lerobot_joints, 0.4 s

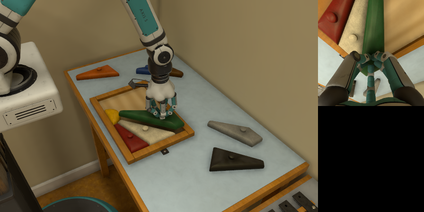R joints 10 37 121 0 22 -8, 488 -74 81, 0 0 -100, 100 -3 0, 15, tips 0 -13 145, 12 -4 145, 9 13 145, -11 15 146, -15 -5 146. Torso joints 830. Base. Camera 113 -744 763, 37 67 -65, 87 -49 -2
{"j1.pos": 9.9, "j2.pos": 37.5, "j3.pos": 120.5, "j4.pos": -0.1, "j5.pos": 22.1, "j6.pos": -8.0, "grip.pos": 10, "thumb_x.pos": 0.0, "thumb_y.pos": -12.6, "thumb_z.pos": 145.3, "index_x.pos": 12.2, "index_y.pos": -3.9, "index_z.pos": 145.3, "middle_x.pos": 9.3, "middle_y.pos": 12.8, "middle_z.pos": 145.4, "ring_x.pos": -10.9, "ring_y.pos": 14.7, "ring_z.pos": 145.9, "little_x.pos": -15.3, "little_y.pos": -4.7, "little_z.pos": 145.9, "t1.pos": 830.0, "forward.pos": 0.0, "left.pos": 0.0, "turn_left.pos": 0.0}

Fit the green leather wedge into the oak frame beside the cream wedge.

{"j1.pos": 9.8, "j2.pos": 38.6, "j3.pos": 119.9, "j4.pos": -0.3, "j5.pos": 21.6, "j6.pos": -7.3, "grip.pos": 0, "thumb_x.pos": 0.0, "thumb_y.pos": 9.1, "thumb_z.pos": 130.8, "index_x.pos": -14.8, "index_y.pos": 5.9, "index_z.pos": 123.4, "middle_x.pos": -11.5, "middle_y.pos": -11.4, "middle_z.pos": 121.4, "ring_x.pos": 9.2, "ring_y.pos": -11.5, "ring_z.pos": 122.5, "little_x.pos": 15.8, "little_y.pos": 5.4, "little_z.pos": 121.8, "t1.pos": 830.0, "forward.pos": 0.1, "left.pos": -0.2, "turn_left.pos": 0.0}
